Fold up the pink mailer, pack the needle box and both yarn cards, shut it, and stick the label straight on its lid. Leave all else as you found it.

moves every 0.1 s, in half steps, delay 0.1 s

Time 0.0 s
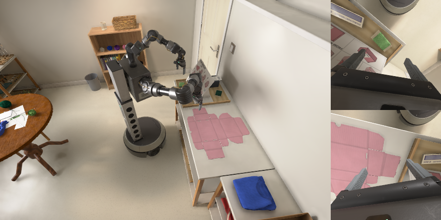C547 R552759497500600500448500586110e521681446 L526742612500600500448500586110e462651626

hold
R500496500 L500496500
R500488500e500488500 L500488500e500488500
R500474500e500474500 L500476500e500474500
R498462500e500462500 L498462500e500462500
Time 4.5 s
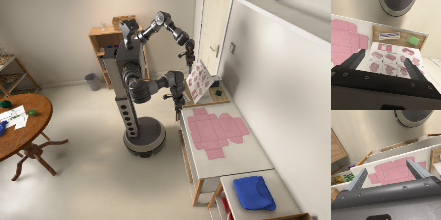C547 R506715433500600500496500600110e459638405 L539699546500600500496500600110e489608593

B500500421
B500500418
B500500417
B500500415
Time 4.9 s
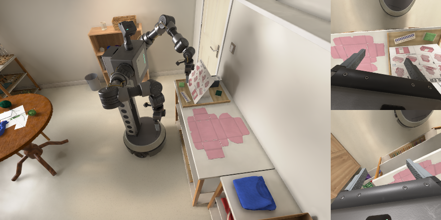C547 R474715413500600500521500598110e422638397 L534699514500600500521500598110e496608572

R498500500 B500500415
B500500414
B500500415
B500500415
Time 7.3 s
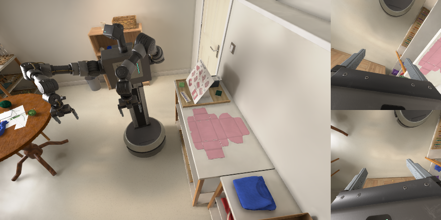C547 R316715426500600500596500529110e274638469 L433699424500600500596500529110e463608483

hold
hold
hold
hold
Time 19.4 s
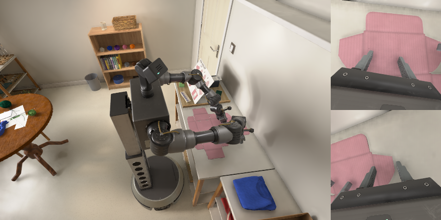C547 R632782421536592514511511401056e577683368 L621785466557582495491500400070e546689507

R498494500 L500498500500500500500
hold
R502494498
hold
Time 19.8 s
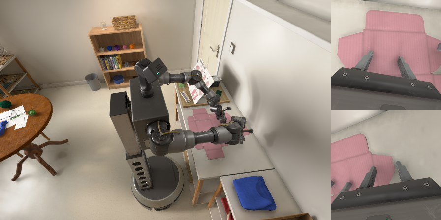C547 R632782421536592514511511401056e577684369 L620785466557582495491500400070e546690506

hold
R498514502 L498504500
R495526506 L498508500
R495522512 L500508500
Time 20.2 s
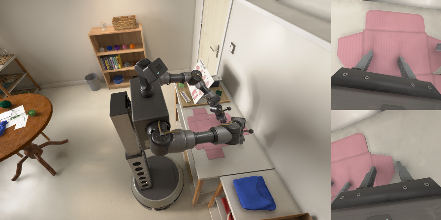C547 R632784421536592514511511401056e576685369 L620785466557582495491500400070e546690506

R498508516
R501500514
R501500512
R499496510
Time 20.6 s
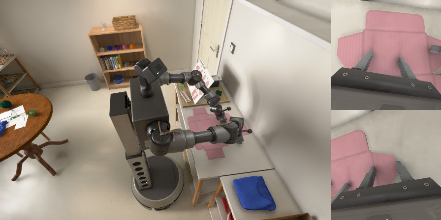C547 R632786423536592514511510401057e575688372 L620785466557582495491500400070e546690506

R499490510504500500500
R499484508510500501500 L498508498
R499478510516498504500
R499472510522498504500
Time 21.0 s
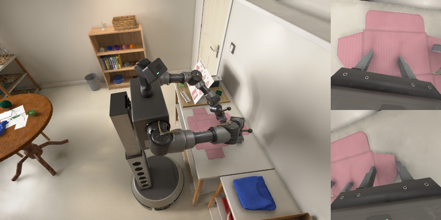C547 R632783424536592516511513402057e576687371 L620785467558582495491500400070e546690506

R499468514526500503500
R496466516526500503500
R499470508522500502500
R503490488508500501500
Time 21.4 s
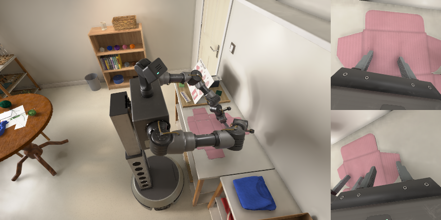C547 R631777426534589531511529405056e578684360 L620785467558582495491500400070e546690507

R505516466492500499500
R505540470480500498500
R503550490478500498500
R499534512490500499500
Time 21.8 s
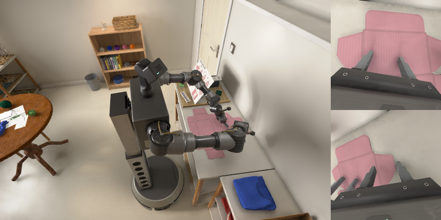C547 R632781421535590526511523403056e579685358 L620785467558582495491500400070e546690507

R496512522502500500500
R498492516508500501500
R499484508512500501500
R501476506524500504500
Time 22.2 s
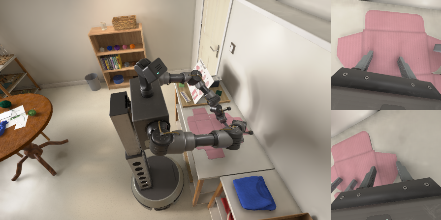C547 R631783425535590526511524404056e577688363 L620785467558582495491500400070e546690506

R501472508536500505500
R499470510544500504500
R499472512546500504492e497518423
R501482512542500506500
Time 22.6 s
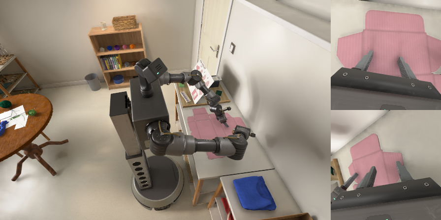C547 R631777426532581548510548413056e578688350 L620785467558582495491500400070e546690507

R503494512534500503475
R501516510520500502500
R503530508508498501483
R504534504
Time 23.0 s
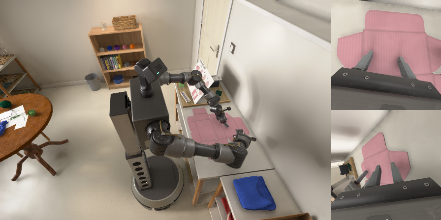C547 R631777429530571563508564424021e577694342 L620785467558582495491500400070e546690506

R504532498500500500483
R505518494
hold
hold
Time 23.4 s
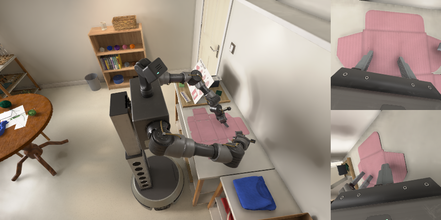C547 R632782429530571564509564424000e575699345 L620785467558582495491500400070e546690506

hold
hold
R503496492478500498540
R504488482456500494540
R504482476444498493540
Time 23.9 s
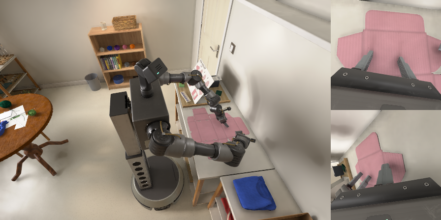C547 R632782427531576556509557418003e576697346 L620785466558582495491500400070e546690507

R503488472444500495540
R502500476444500495531
R500516480448500493500
R499526490464500495500
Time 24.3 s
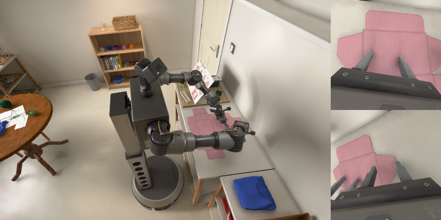C547 R633781422535591524512522403056e578685359 L620785466558582495491500400070e546690506

R500530498
R500526502
R500518502
R500508504
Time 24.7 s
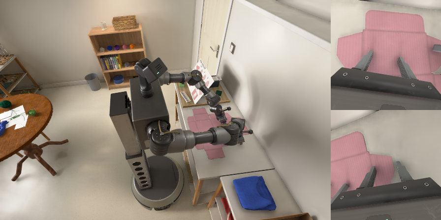C547 R632786422536592515512511401056e576688370 L620785466558582495491500400070e546690506

hold
hold
R499506508
R499506514
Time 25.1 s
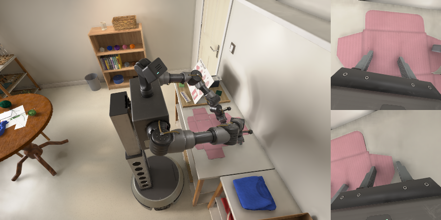C547 R632786422537592514512510401056e575689371 L620785466558582495491500400070e546690506

R498506518
R496506520
R498506518
R498504516
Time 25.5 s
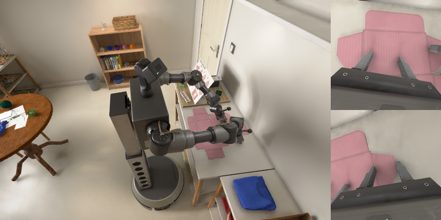C547 R632786423537592513512509401057e574689373 L620785466558582495491500400070e546690506

R499500514
R499498514
R499492514508498503500
R497486512512498503500
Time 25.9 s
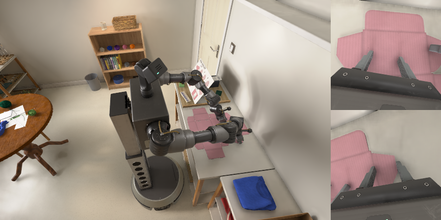C547 R632786424537592513512509401057e574689374 L620785467558582495491500400069e546690507

R497482510514500501500
R497480510516500502500
R497476512520500504500e514482461
R497472514522498504500
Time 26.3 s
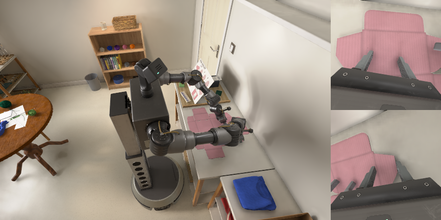C547 R632782425536591521512518402057e576687368 L620785467557582495491500400070e546690507

R496470518524498502500
R496470520528500503500
R496470524530500505500
R495474526530498505500
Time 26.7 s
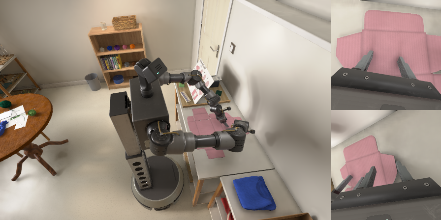C547 R632776426534587535511533406057e579684358 L620785467558582495491500400070e546690507

R496484520520498504500
R497496514
hold
hold
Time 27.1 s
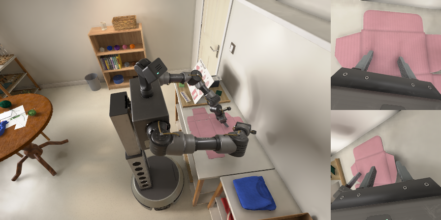C547 R632773428533584543511542410057e579684352 L620785467558582495491500400069e546690507

hold
R500506496496498500500
R502514482488498499500
R505528474480498498500
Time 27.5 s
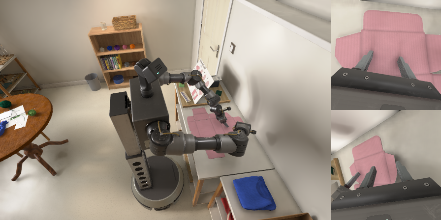C547 R632774427533585541512540409056e579684352 L620785467558582495491500400069e546690507

R505540472474500497500
R504548482474500497500
R500550496476500496500
R499534514488500497500
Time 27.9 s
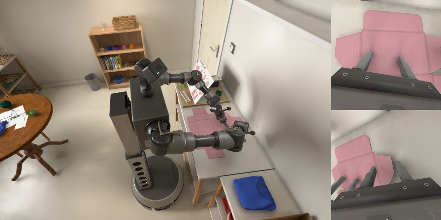C547 R632781423534590529513526404056e578685360 L620785467558582495491500400069e546690507

R498510524502500500500
R498492520508500501500
R499482510512500501500
R499476508524500504500
